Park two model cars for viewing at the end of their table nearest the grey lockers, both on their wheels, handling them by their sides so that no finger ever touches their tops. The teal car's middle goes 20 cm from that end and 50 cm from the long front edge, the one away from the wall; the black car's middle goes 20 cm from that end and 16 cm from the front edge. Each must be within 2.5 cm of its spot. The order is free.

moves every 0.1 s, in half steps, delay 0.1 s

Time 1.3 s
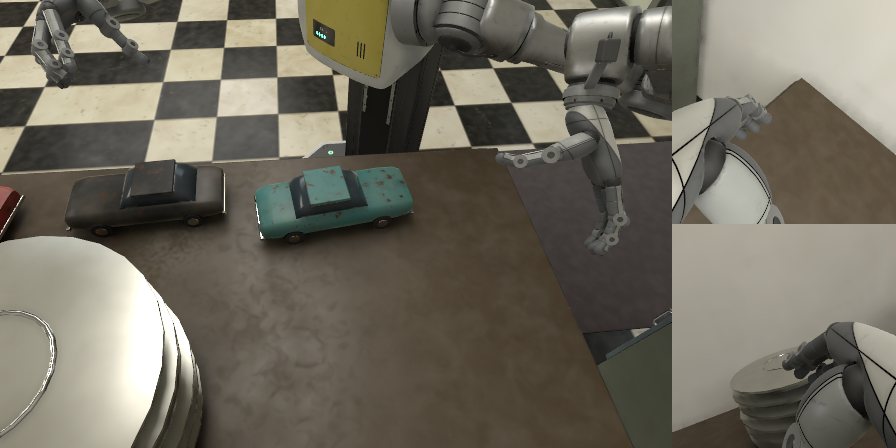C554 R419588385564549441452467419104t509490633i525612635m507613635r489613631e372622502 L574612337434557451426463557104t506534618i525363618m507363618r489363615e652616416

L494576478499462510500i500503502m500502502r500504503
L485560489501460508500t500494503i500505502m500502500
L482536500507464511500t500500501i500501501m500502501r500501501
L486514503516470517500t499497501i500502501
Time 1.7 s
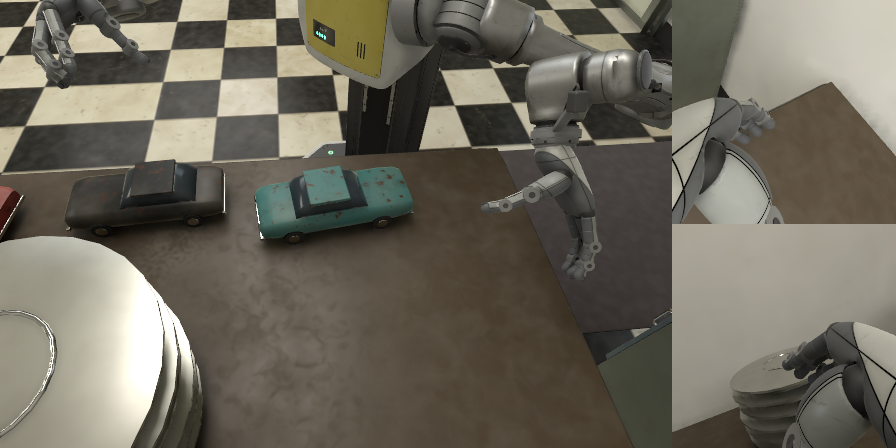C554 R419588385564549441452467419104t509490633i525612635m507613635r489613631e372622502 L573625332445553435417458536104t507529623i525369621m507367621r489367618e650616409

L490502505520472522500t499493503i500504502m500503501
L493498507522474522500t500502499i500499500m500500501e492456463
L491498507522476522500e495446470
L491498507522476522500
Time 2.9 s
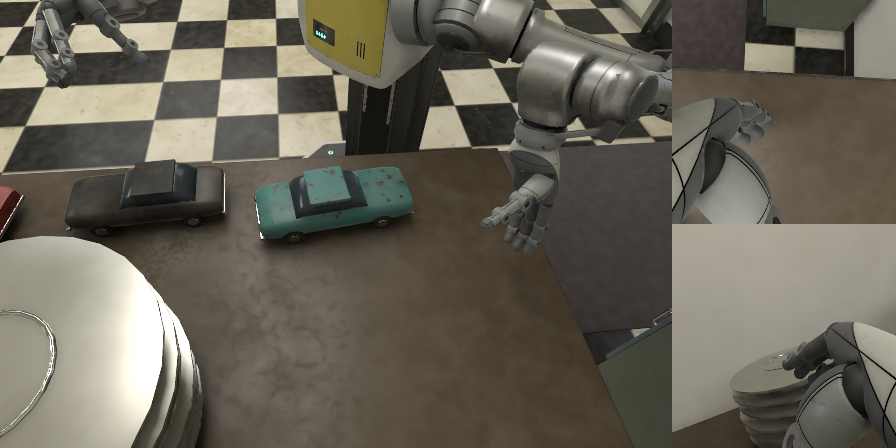C554 R419588385564549441452467419104t509490633i525612635m507613635r489613631e372622502 L567625335456560433446423466104t506531623i525368622m507368623r489368618e644601394

R500498504 L483488516522476522500
L481488516522476522500
L481490516520476524500
L481490516520476524500
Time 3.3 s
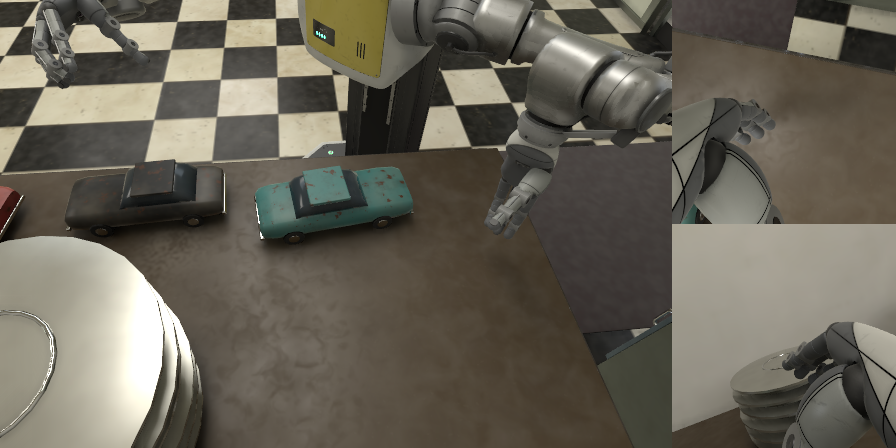C554 R419588385564549441452467419104t509490633i525612635m507613635r489613631e372622502 L563624338458563435467423446104t506531623i525368622m507368623r489368618e643600392

L481492516520476524500
L481492516520476524500
L480492518520476524500
L480492518522476524500
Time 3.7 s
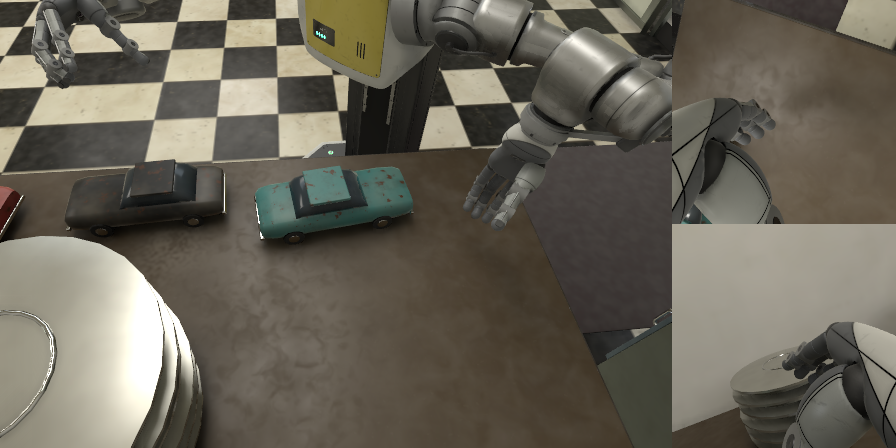C554 R419588385564549441452467419104t509490633i525612635m507613635r489613631e372622502 L559622341458566437491428431104t506531623i525368622m507368623r489368618e643602391

L480494518522476522500
L478496518520476524500e503504506
L466496525524480520500e500496498
L450498539532490515500
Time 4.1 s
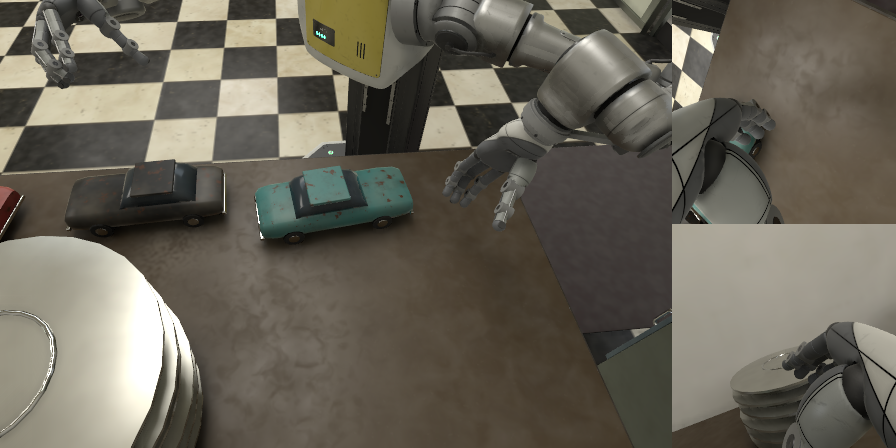C554 R419588385564549441452467419104t509490633i525612635m507613635r489613631e372622502 L555622345458569440514440421104t506531623i525368622m507368623r489368618e643602391

L432504549535500509500
L419512556537504506500
L417516556539506506500
L423518554541506508500
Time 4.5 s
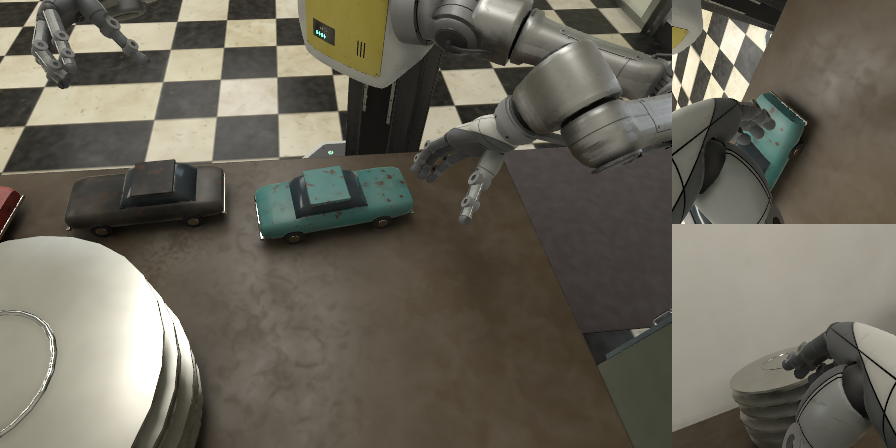C554 R419588385564549441452467419104t509490633i525612635m507613635r489613631e372622502 L540624355455579458519463409104t506531623i525368622m507368623r489368618e637592384

L432520549539506508500e467426471
L436520546539506508500e459410474
L430524549531502509500e447392477
L421528556519496508500
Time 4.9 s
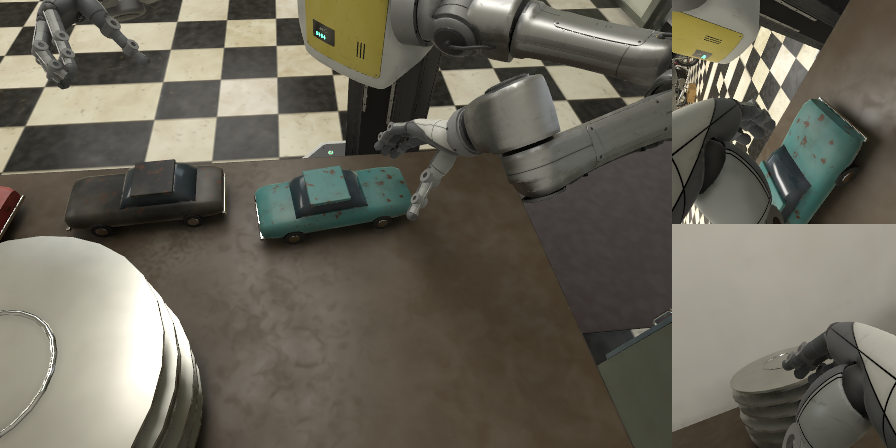C554 R419588385564549441452467419104t509490633i525612635m507613635r489613631e372622502 L526628366451585483517491402104t506531623i525368622m507368623r489368619e629574378

L425534558511492505500
L439532550507492505500
L461524534505494506500
L483512516502498504500
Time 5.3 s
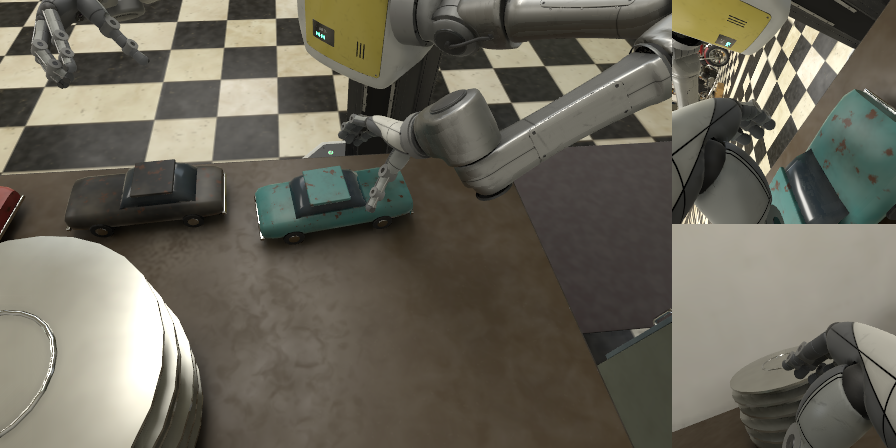C554 R418588386564549441452467419104t509490633i525612635m507613635r489613631e372622502 L512635376450585487523499403104t506531623i525368622m507368623r489368619e615555375

hold
hold
hold
hold
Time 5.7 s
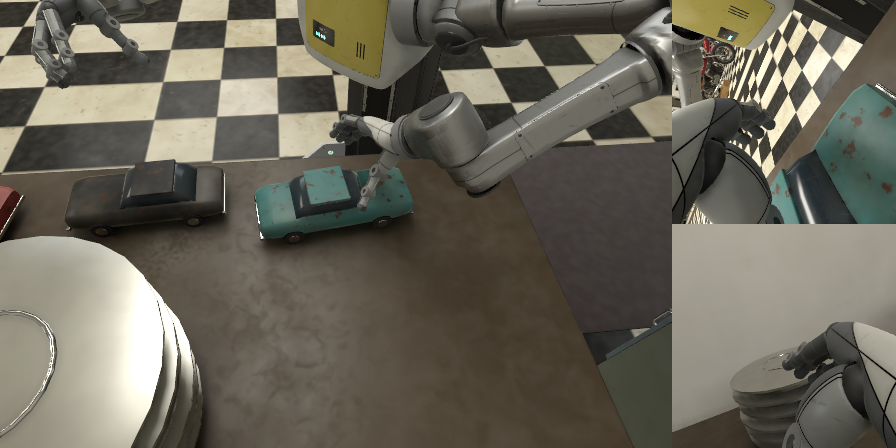C554 R419588386564549441452467419104t509490633i525612635m507613635r489613631e372622502 L511636377449585488523500403104t506531623i525368622m507368623r489368619e614555375

L500496504
L502494504
L502494504
hold
hold
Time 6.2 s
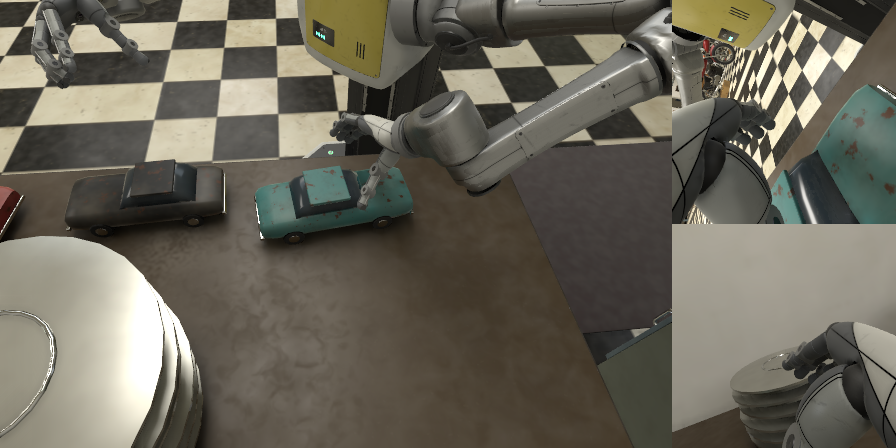C554 R419588386564549441452467419104t509490633i525612635m507613635r489613631e372622502 L511635377449585488523500403104t506531623i525368622m507368623r489368619e615555375

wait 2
L504496502
L510490499498498502500
L518484496498496502500
L522482496500496502500
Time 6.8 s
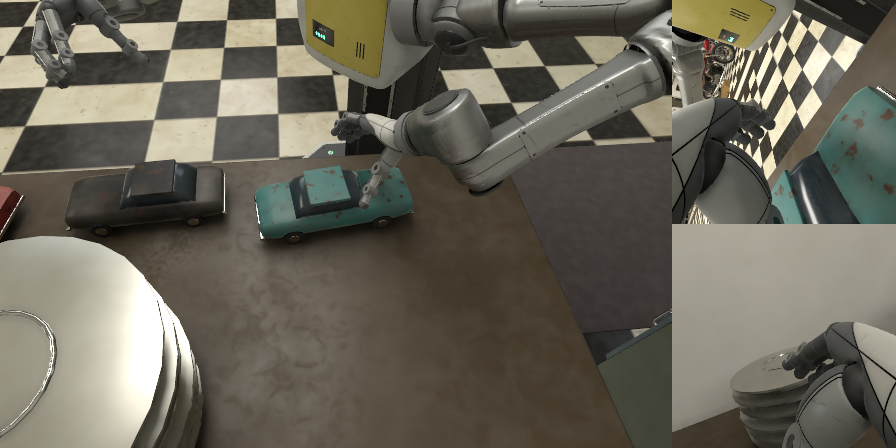C554 R419588386564549441452467419104t509490633i525612635m507613635r489613631e372622502 L512634376448584487525500403104t506531623i525368622m507368623r489368619e619559376

L524484496500496502500
L522488496500496502500
L518494498502498502500e532576497
L510500501e525580489
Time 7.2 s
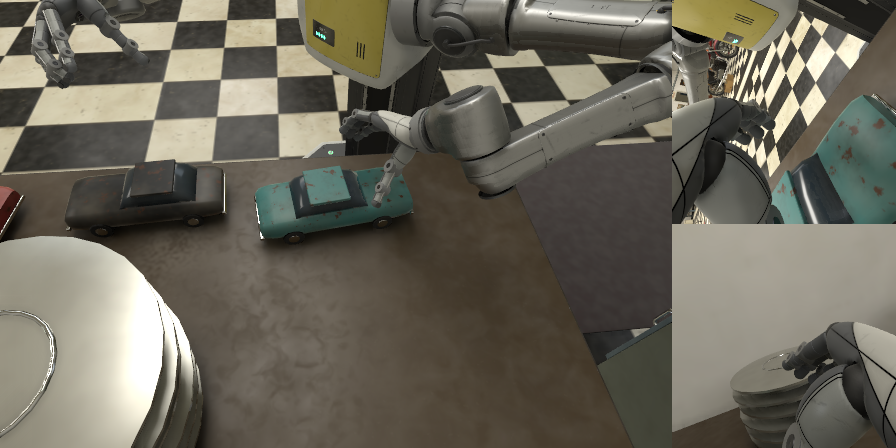C554 R419588386564549441452467419104t509490633i525612635m507613635r489613631e372622502 L516632375447584486527501404104t506531623i525368622m507368623r489368619e628573377

L500504504e512588481
L495510507502502498500e499590474
L487510507500504498500e485586467
L482510506500504498500e479574468
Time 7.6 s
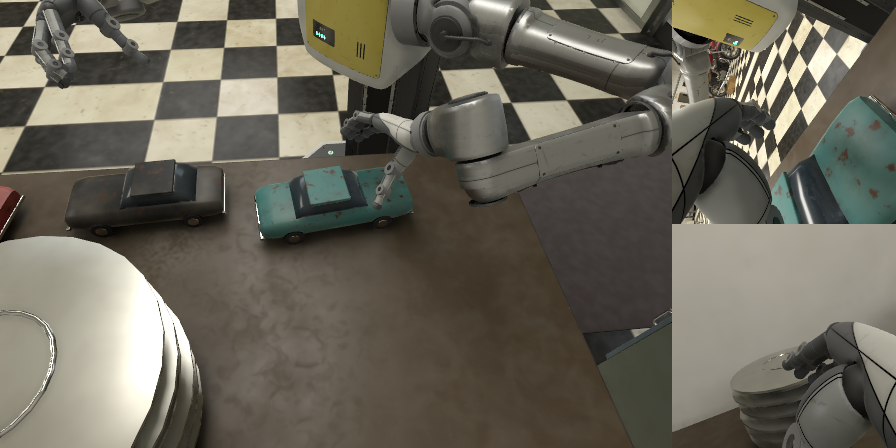C554 R419588385564549441452467419104t509490633i525612635m507613635r489613631e372622502 L515634376447584487525501403104t506531623i525368622m507368623r489368619e628591372

Re502504496 L480508506500504496500e473562469
L482506506e473546471
L486502505498502498500e478528478
L494502505e485518487
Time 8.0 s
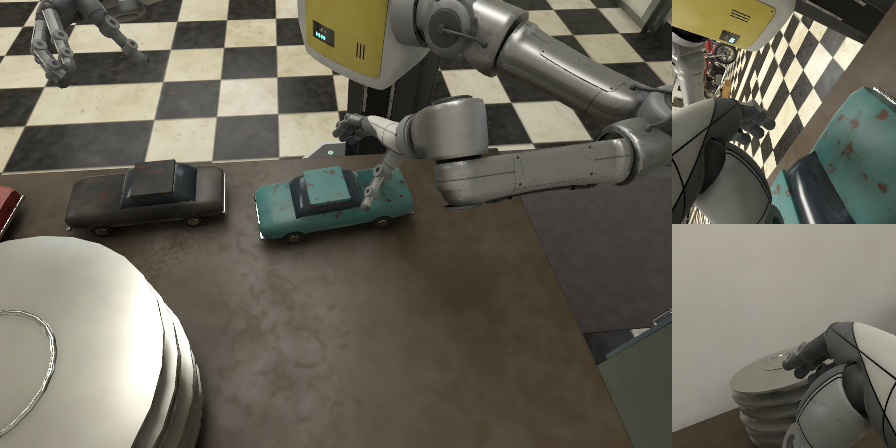C554 R419588385564549441452467419104t509490633i525612635m507613635r489613631e372622502 L511635376448585488524500403104t506531623i525368622m507368623r489368619e623600367

hold
hold
hold
hold
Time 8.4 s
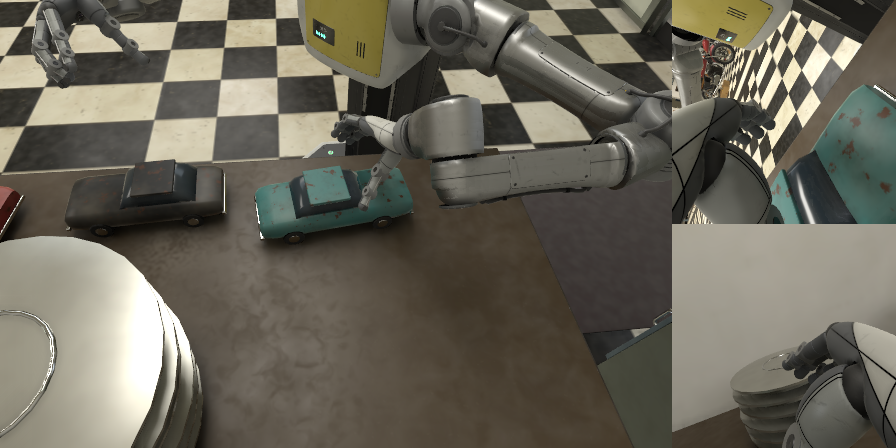C554 R419588385564549441452467419104t509490633i525612635m507613635r489613631e372622502 L511636377448585488523500403104t506531623i525368622m507368623r489368619e623601367

L500512502t501496502i500504503m500504503r500504503
L500528502t501494503i500506504m500506504r500505504
L500550502i500505504m500505504r500505504
L502562502
L502558502i500501501
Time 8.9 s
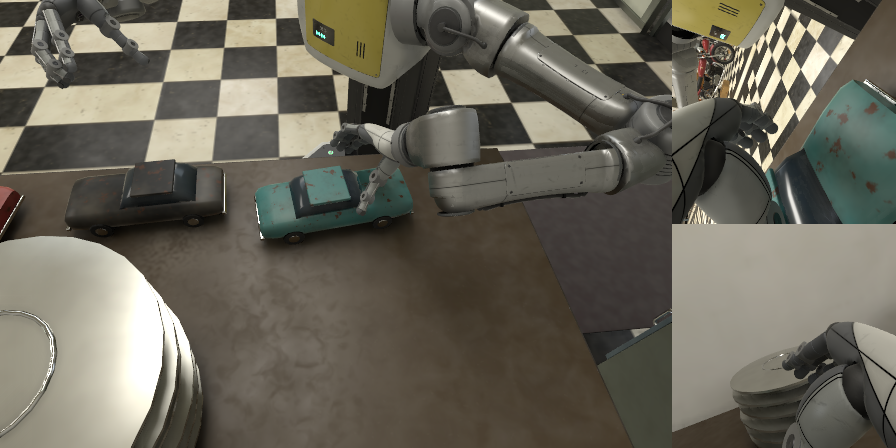C554 R419588386564549441452467419104t509490633i525612635m507613635r489613631e372622502 L511643376448585488523500403104t507525626i525374626m506373627r489373623e623606368

L502542502
L500526502t499502499i500502501m500501500
L500516502t500499500i500501500
L500506502
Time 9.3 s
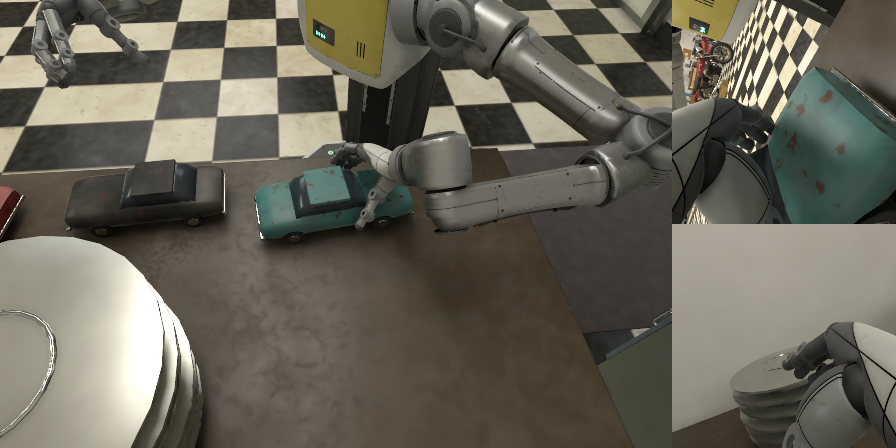C554 R419588385564549441452467419104t509490633i525612635m507613635r489613631e372622502 L511651376448585488523500403104t507525626i525375627m506374627r489374623e623610368

Li500499500
Li500499500m500499500
hold
Lt500499500i500502501m500502501r500502501
Lt501495502i500506504m500506504r500505504
Lt501492504i500509506m500509506r500509506
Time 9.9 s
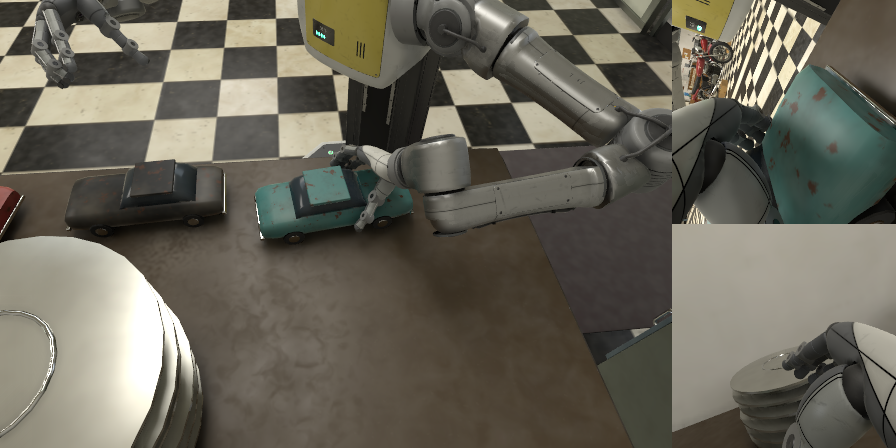C554 R419588385564549441452467419104t509490633i525612635m507613635r489613631e372622502 L511652376448585488523500403104t507522627i525377628m506377629r489376625e623610368

Lt501490505i500511506m500510506r500510506
Lt501493504i500511505m500510504r500511504
Lt500497501i500511503m500510502r500511502
Lt499512495i500499500m500510501r500511501
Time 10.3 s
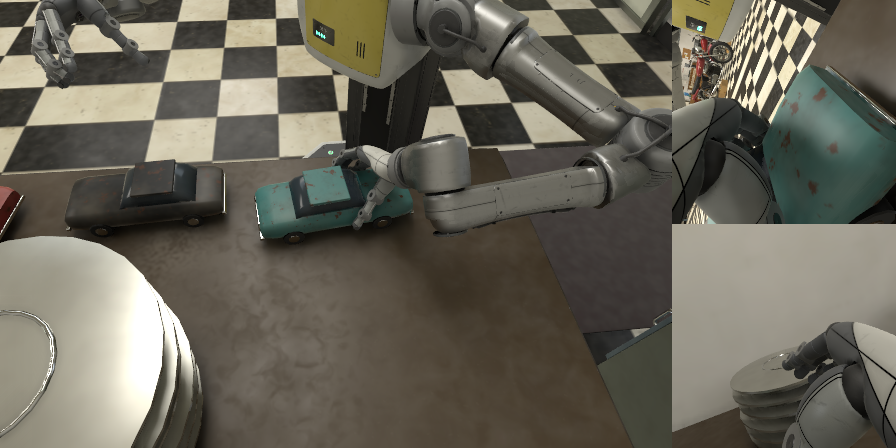C554 R419588386564549441452467419104t509490633i525612635m507613635r489613631e372622502 L511652377448585488523500403104t508516631i525387634m506390635r489390631e623610368

Lt499513494i500498499m500505500r500506500
Lm500505500r500504500
Lt501480507i500505502m500502500r500501500
Lt502461511i499515504m500507500r500502500
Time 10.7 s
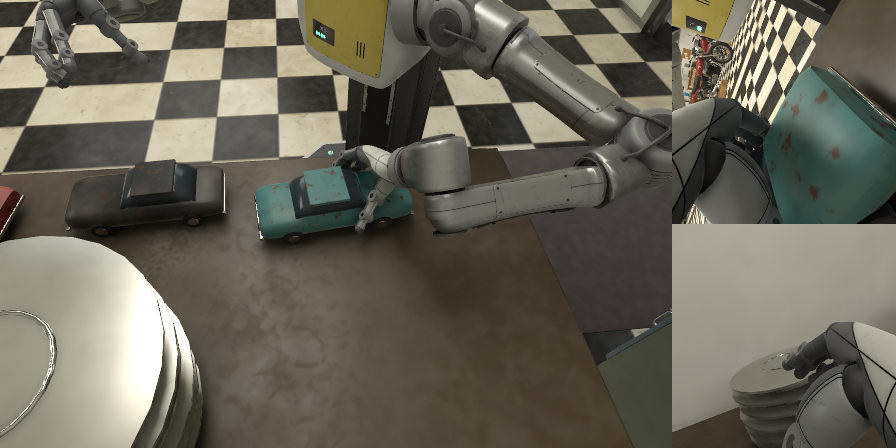C554 R419588386564549441452467419104t509490633i525612635m507613635r489613631e372622502 L511652377448585488523500403104t507524627i525386634m506395635r489395631e623610368

Lt502449508i499524505m500512500r500504501
L502500502t501450505i499528505m500516500r500509501
L509500491t500455502i499525504m500517499r500510501
L516500478t499456502r500510501
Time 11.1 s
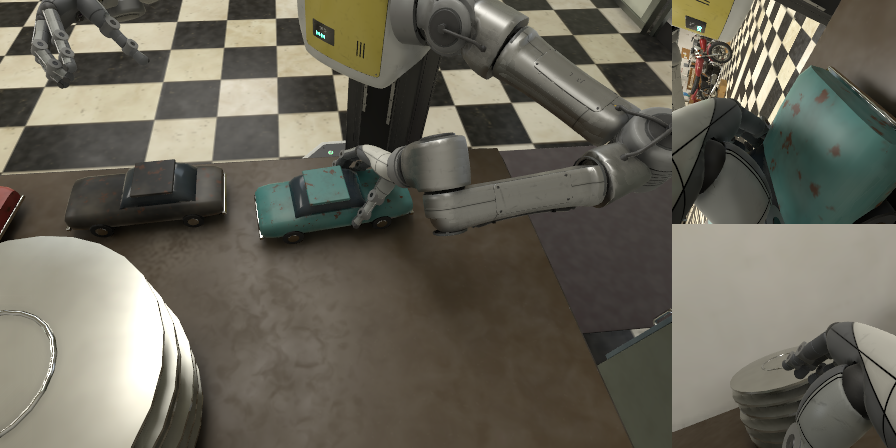C554 R419588386564549441452467419104t509490633i525612635m507613635r489613631e372622502 L511652376448585488523500403103t509511632i524389635m507394635r489395631e623609368

L528502461t499457502
L541502444t498458502i499524504
L553502424t498458502
R502498500 L560502414t498458502
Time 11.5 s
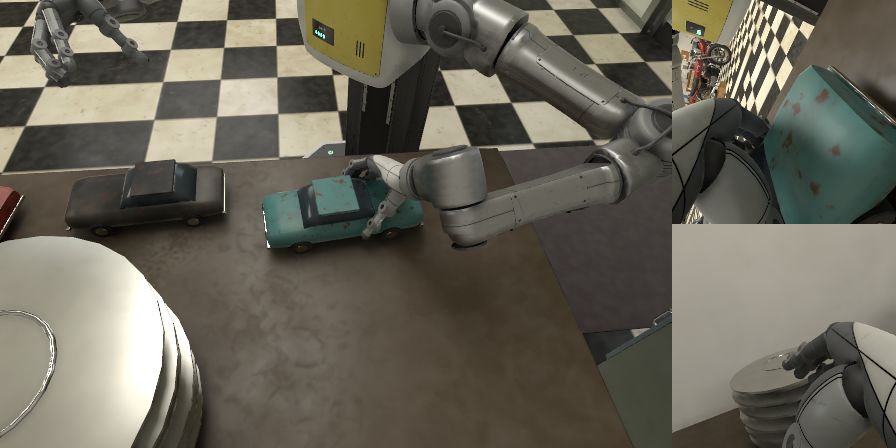C554 R419588386564549441452467419104t509490633i525612635m507613635r489613631e372622502 L518652366448585488522500403103t509510632i525389635m507393635r489394631e627606372

L563502407502496500500t497458502i499524504m499519500
L563502407t497459502
R502500500 L565502405t497459502e507502507
L565502407500496500500t496459502r500511501e500504500
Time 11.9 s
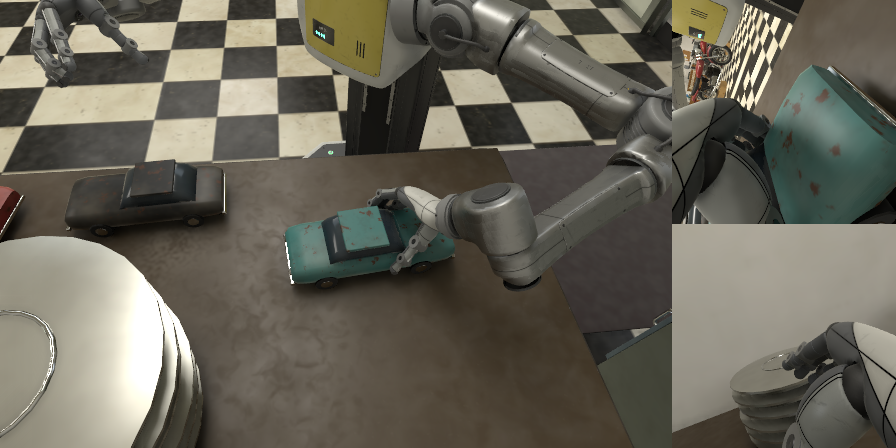C554 R418588386564549441452467419104t509490633i525612635m507613635r489613631e372622502 L530652348448585488523500403103t509510632i525389635m507393636r489394631e629604374

L565502407t496459502e493506493
R502498502 L563502407500494500500t496460502e491508491
L565502407t495460502i499524504
L565502407t495460502
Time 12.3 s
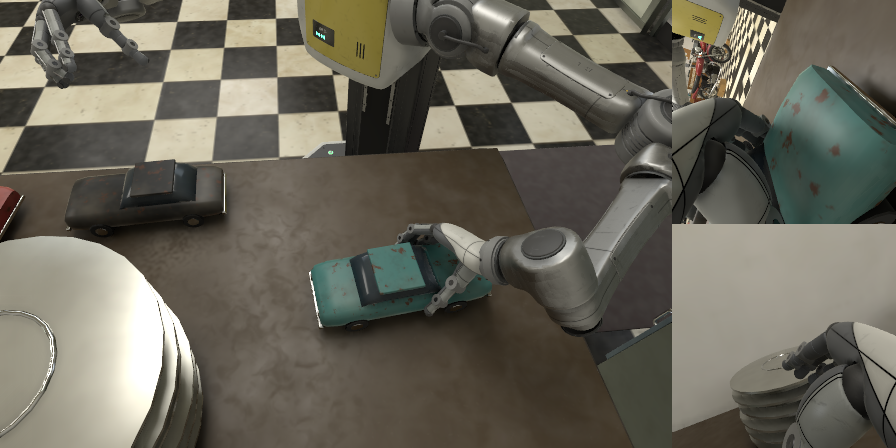C554 R419588386564549441452467419104t509490633i525612635m507613635r489613631e372622502 L543652330448585487524500403103t509510632i525389635m508393636r489394631e628605372

L565502407t495461502
L563502407t494461502r500512501
L563502409t494461502
L561502410t494461502
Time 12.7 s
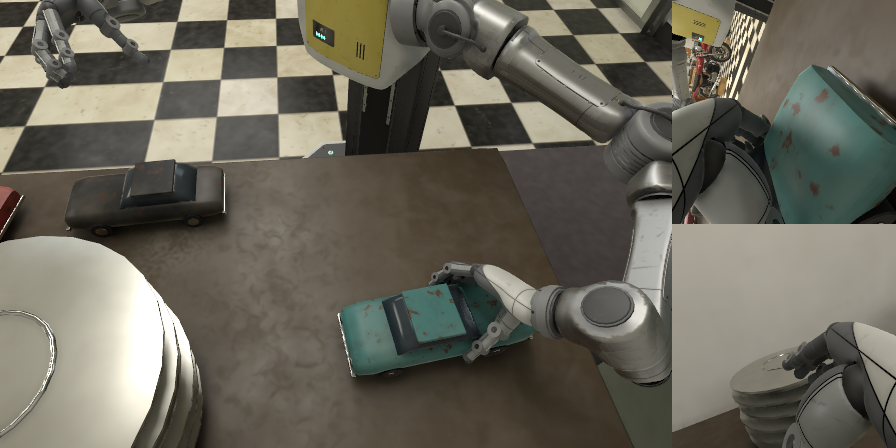C554 R419588386564549441452467419104t509490633i525612635m507613635r489613631e372622502 L555652312448584487524500403103t509511632i525389635m508394636r489394631e622608367

L554502420t493462502
L546502435502494498500t493462502
L536502452t493462502i499525504
L525502465t493462502
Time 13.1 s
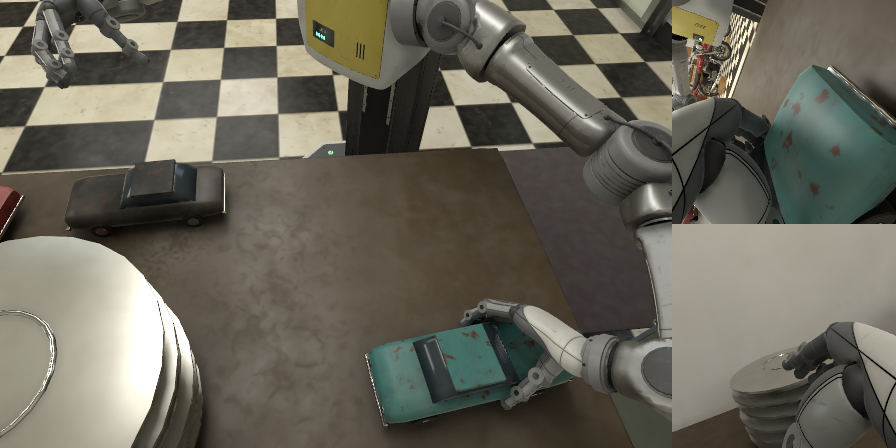C554 R419588386564549441452467419104t509490633i525612635m507613635r489613631e372622502 L564652298449585487525500403103t509511632i526389635m508394636r489394631e613610360

L514502481t493461502
Lt494462502
Lt494462502
Lt494462502
Lt495471502i499518503m499515500r500509501
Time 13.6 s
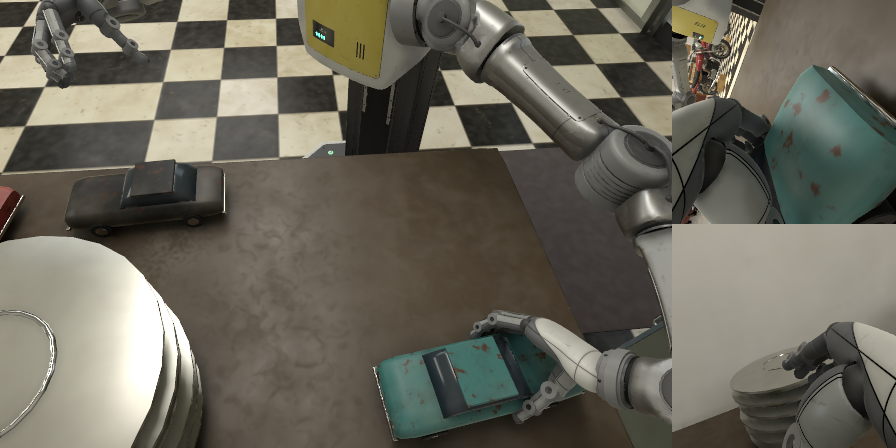C554 R419588386564549441452467419104t509490633i525612635m507613635r489613631e372622502 L566652296449585486525500403104t509511632i526388635m508393636r489393631e610610358

Lt498490502i500506502m500505501r500503501
Lt500501500i500499500m500500501r500499500
Lm500499500
Lt500500501i500502501
Lt500499501i500502501r500500501
R500498502 Lt500501500i500502501m500498500r500498500
